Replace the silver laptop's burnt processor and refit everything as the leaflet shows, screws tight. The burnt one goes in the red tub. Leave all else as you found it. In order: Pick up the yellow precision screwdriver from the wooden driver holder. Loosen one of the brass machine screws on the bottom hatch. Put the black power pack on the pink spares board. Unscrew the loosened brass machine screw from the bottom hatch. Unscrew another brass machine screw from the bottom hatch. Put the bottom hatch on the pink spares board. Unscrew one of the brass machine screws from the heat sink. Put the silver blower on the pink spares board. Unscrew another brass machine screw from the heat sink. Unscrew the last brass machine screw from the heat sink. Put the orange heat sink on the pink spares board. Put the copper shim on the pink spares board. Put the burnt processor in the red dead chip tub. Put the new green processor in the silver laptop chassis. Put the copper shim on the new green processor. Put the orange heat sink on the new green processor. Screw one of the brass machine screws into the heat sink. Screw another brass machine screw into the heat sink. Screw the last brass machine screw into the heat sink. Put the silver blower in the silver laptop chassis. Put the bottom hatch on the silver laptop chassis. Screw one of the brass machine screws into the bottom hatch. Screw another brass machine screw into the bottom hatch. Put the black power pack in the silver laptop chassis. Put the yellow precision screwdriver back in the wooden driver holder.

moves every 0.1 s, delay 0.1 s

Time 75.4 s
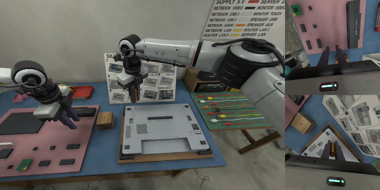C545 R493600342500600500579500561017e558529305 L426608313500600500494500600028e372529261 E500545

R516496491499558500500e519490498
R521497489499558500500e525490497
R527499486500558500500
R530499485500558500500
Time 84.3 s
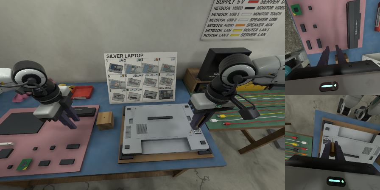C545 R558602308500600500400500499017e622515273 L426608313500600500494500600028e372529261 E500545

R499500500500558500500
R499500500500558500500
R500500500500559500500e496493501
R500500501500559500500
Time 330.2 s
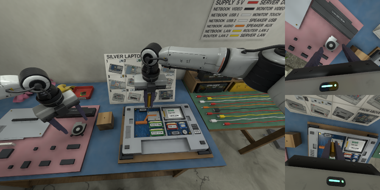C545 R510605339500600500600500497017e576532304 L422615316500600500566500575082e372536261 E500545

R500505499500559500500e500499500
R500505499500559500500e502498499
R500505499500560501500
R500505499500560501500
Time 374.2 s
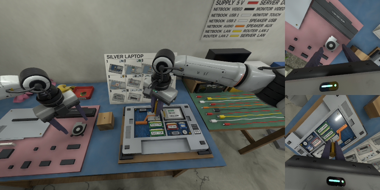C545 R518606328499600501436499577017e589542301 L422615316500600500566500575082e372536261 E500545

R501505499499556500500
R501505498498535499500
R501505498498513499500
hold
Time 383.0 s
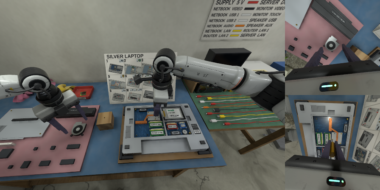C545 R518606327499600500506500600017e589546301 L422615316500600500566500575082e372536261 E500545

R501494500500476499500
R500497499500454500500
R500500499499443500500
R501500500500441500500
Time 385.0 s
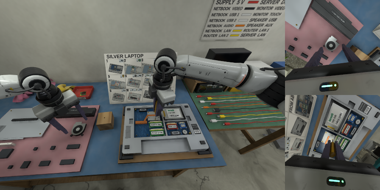C545 R519606327500600500533500406017e590543300 L422615316500600500566500575082e372536261 E500545

R500507500499558500500
R500507499500560500500
R500507499500560500500
R500507498500561500500
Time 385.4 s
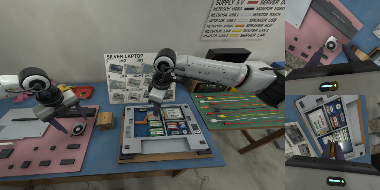C545 R519606327500600500448500414017e589543301 L422615316500600500566500575082e372536262 E500545

R500507499500561500500
R501507499500561500500
R501507500499561500500
R501507500499561500500
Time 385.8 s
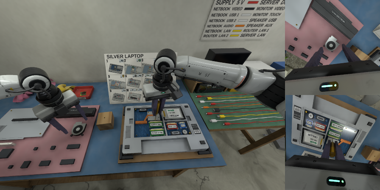C545 R519606327499600501401499487017e590544300 L422615316500600500566500575082e372536262 E500545

R501507501499561499500
R501507501499561499500
R501507501500561499500
R500507501500561499500
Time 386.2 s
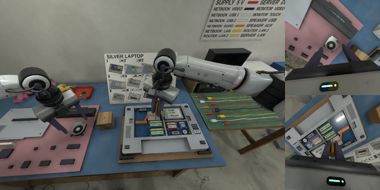C545 R519606327499600500427500569017e589546301 L422615316500600500566500575082e372536262 E500545

R501507501500561499500
R501507501500557499500
R502507500499537500500
hold
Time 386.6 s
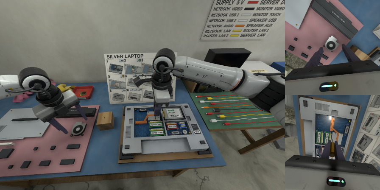C545 R518606327500600500501500600017e588547301 L422615316500600500566500575082e372536262 E500545

R502507500500504499500
hold
hold
R502501500
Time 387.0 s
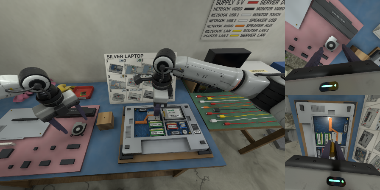C545 R519606328500600501506499600017e589548300 L422615316500600500566500575082e372536262 E500545

R502495500499497499500
R502494500500476499500
R500497499500453500500
R500499499500443500500
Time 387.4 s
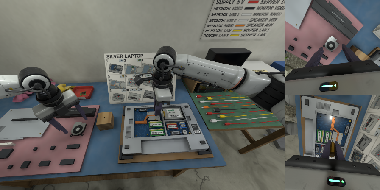C545 R519604327500600500481500598017e588546300 L422615316500600500566500575082e372536261 E500545

R500500500500442500500
R500500500500441500500
R500500499500441500500
R500500499500441501500
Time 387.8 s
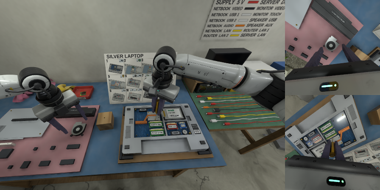C545 R519604327500600500412500548017e589545300 L422615316500600500566500575082e372536261 E500545

R501500500500441500500
R501500500500441500500
R500500500500441500500
R501500501500441500500
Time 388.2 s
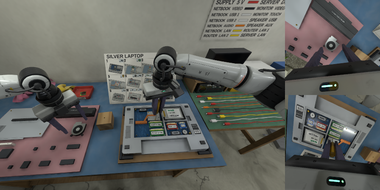C545 R519604327500600500408500461017e589544300 L422615316500600500566500575082e372536261 E500545

R501500501500441500500
R501500501500441500500
R500500500500441500500
R500501500499441500500
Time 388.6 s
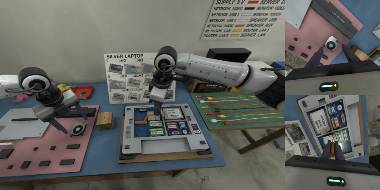C545 R520604327500600500462500408017e590543300 L422615316500600500566500575082e372536261 E500545

R500503501499445500500
R500505501500466500500
R500506500500492500500
R500506500500523500500
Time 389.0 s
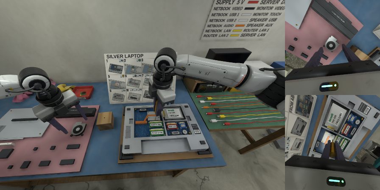C545 R519605327500600500534500406017e589543300 L422615316500600500566500575082e372536261 E500545

R501506500500547500500
R500507500500557499500e499503500
R500507499500560499500e499503500
R500507499500561500500e499504500
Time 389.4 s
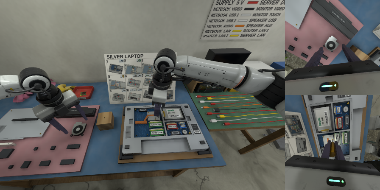C545 R519606327500600500469500405017e589544301 L422615316500600500566500575082e372536262 E500545

R500507499500561500500
R501507499500561500500
R501507499500561500500
R501507500500561500500
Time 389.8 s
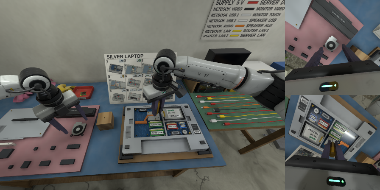C545 R519606327500600501406500465017e589545300 L422615316500600500566500575082e372536262 E500545

R502507500499561500500
R501507501499561500500
R501507502499562499500
R501507502499562499500
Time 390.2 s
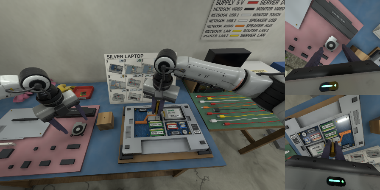C545 R519606327499600500414499551017e589547300 L422615316500600500566500575082e372536262 E500545

R501507501500561499500
R501507501500561499500
R501507500500557499500
R502507500500537499500
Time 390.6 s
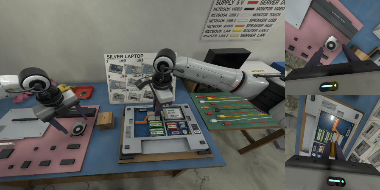C545 R519606327499600500485500599017e589549300 L422615316500600500566500575082e372536262 E500545

hold
hold
R502507500499502499500
hold
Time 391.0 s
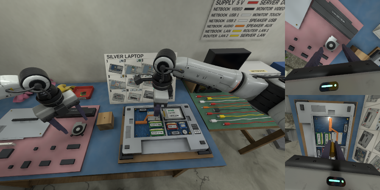C545 R519606327499600501506499600017e588549300 L422615316500600500566500575082e372536262 E500545

R502506500
R502501500
R501495500500497499500
R501494500500476499500
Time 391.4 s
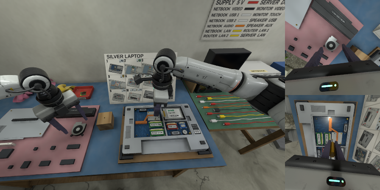C545 R519605327499600500506500600017e588549300 L422615316500600500566500575082e372536261 E500545

R500496499500453500500
R500500499500443500500
R500500500500442500500
R501500500500441500500
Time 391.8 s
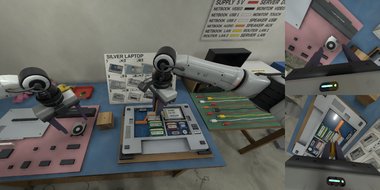C545 R519604327500600500441500581017e588547300 L422615316500600500566500575082e372536261 E500545

R501500500500441500500
R501500500500441500500
R500500500500441500500
R500500500500441501500
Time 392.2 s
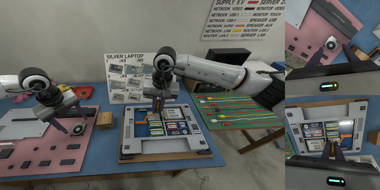C545 R519604327500600500401500516017e589546300 L422615316500600500566500575082e372536261 E500545

R500500500500441501500
R501500500500441500500
R501500500500441500500
R500500500500441500500
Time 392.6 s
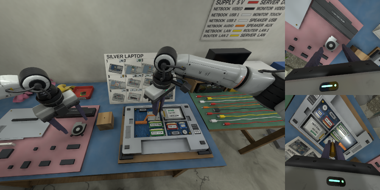C545 R519604327500600500433500425017e589545300 L422615316500600500566500575082e372536261 E500545

R500500501500441500500
R500501501500441500500
R500502501500445500500
R501504501500466500500
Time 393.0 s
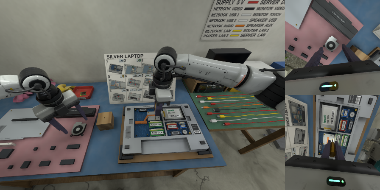C545 R519605327500600500516500401017e589544300 L422615316500600500566500575082e372536261 E500545

R501506500500492500500
R500507500500523500500
R500506500500547499500
R500507500500557499500
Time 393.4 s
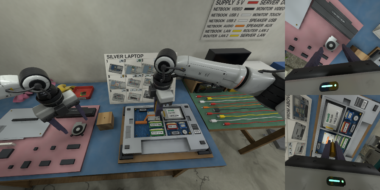C545 R519606328500600500511500401017e590544300 L422615316500600500566500575082e372536262 E500545

R500507500500560500500
R500507499500561500500e502503499
R500507499500561500500
R500507499500561500500
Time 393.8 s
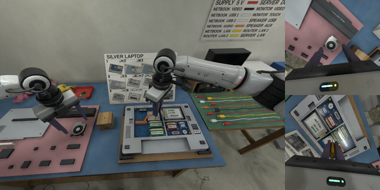C545 R519606327500600500431500428017e589545301 L422615316500600500566500575082e372536262 E500545

R501507499500561500500
R501507500500561500500
R501507500499561500500
R501507501499561499500
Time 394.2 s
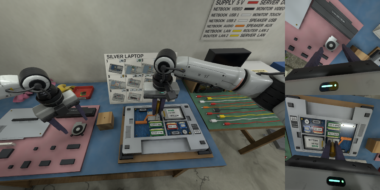C545 R519606327499600500400499509017e589546300 L422615316500600500566500575082e372536262 E500545

R501507502499561499500
R501507502500561499500
R501507501500562499500
R501507501500562499500
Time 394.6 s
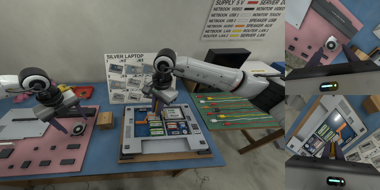C545 R519606327499600500444500583017e589548300 L422615316500600500566500575082e372536262 E500545

R501507501500557499500
R501507500500536499500
R502507500500514499500
hold
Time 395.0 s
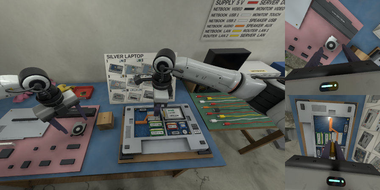C545 R519606328500600501505499600017e588550300 L422615316500600500566500575082e372536262 E500545

hold
R502500500
R502493500499498499500
R502492502499477499500
R501495503500455500500
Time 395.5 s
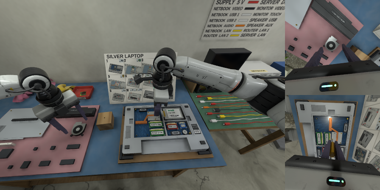C545 R519605327500600500505500600017e588549300 L422615316500600500566500575082e372536261 E500545

R501498504500445500500
R501498505500443500500
R501498504500443501500
R502499504500443501500
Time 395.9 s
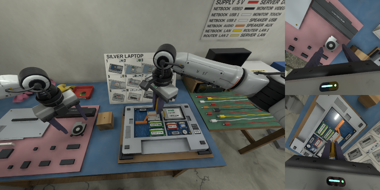C545 R519603329501600500443501582017e588547301 L422615316500600500566500575082e372536261 E500545

R502499505501443500500
R501498505501443500500
R501498504500443500500
R502499504500442500500
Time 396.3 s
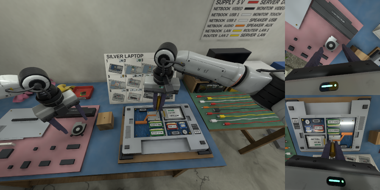C545 R520602331500600500400500500017e588545301 L422615316500600500566500575082e372536261 E500545

R502499504500442500500
R501498504500443500500
R501498504500443500500
R501499504500443500500
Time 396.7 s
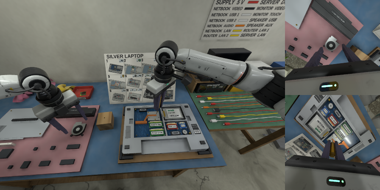C545 R521602333500600500436500423017e588543301 L422615316500600500566500575082e372536261 E500545

R502500504500443500500
R502500504500443500500
R502500504500443500500
R501500504500443500500
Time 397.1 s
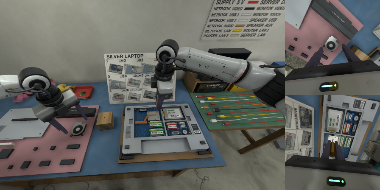C545 R522601334500600500517500401017e589542301 L422615316500600500566500575082e372536261 E500545

R501500504500442500500
R501500504500442499500
R501500504500443499500
R502500504500443500500
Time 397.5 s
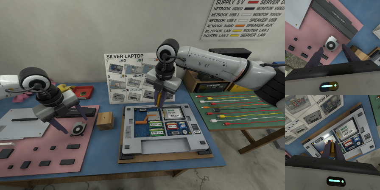C545 R522602336500600500586500449017e588541301 L422615316500600500566500575082e372536261 E500545

R502500504500443500500
R502500504500443500500
R501500503500442500500
R501500503500446500500
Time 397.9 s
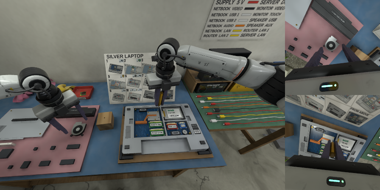C545 R523602338500600500595500532017e588541301 L422615316500600500566500575082e372536261 E500545

R501500503500467499500
hold
R500500500501498500500
hold
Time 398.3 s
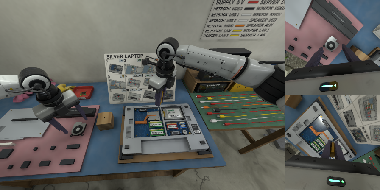C545 R523602339501600500567500575017e587540301 L422615316500600500566500575082e372536261 E500545

hold
hold
R500500500499500500500
hold
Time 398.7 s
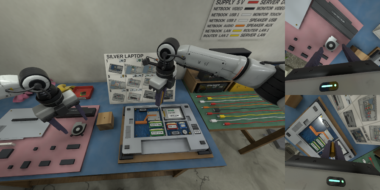C545 R523602339500600501566500575017e588540301 L422615316500600500566500575082e372536261 E500545

hold
R500504500
R499508501
R499508501
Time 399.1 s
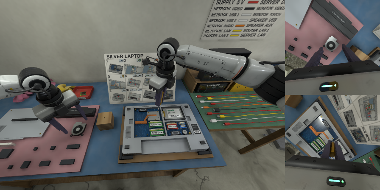C545 R523602339500600500566500575017e588541301 L422615316500600500566500575082e372536261 E500545

R500505500
R500504500
R500504500500504500500
R500504501500525500500
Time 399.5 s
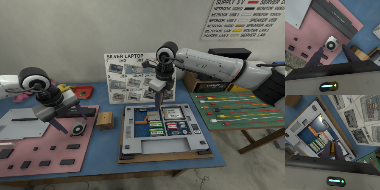C545 R523605339500600500566500575017e587542301 L422615316500600500566500575082e372536261 E500545

R501505501500547500500
R501506500500557500500
R501506500500559500500
R501506500500560500500
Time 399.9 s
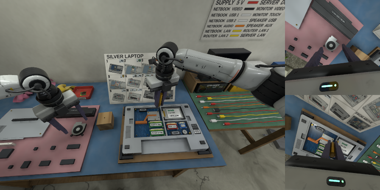C545 R523605340500600500596500527017e587543301 L422615316500600500566500575082e372536261 E500545

R501506500500560500500
R501506499500560500500
R501506499500560500500
R501506499500559501500
